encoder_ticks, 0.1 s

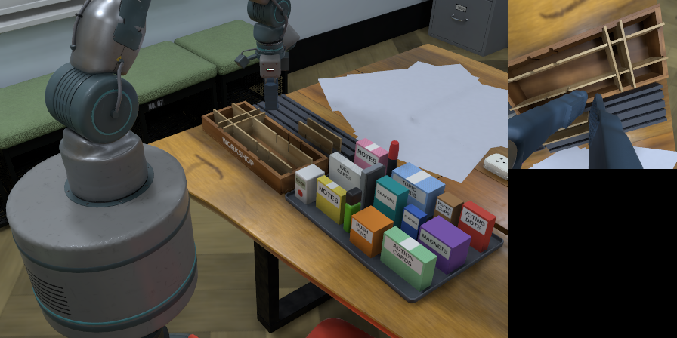R joints 7 31 116 0 33 49, 513 -63 876, 1 0 -100, 83 55 1, 10. Torso joints 162. Base. Camera -513 -756 1556, 66 48 -58, 57 -82 -3
2133,2398,3365,2049,2419,2604,10,162,0,0,2048

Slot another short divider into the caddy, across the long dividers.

2160,2417,3347,2048,2420,2692,10,162,0,0,2048
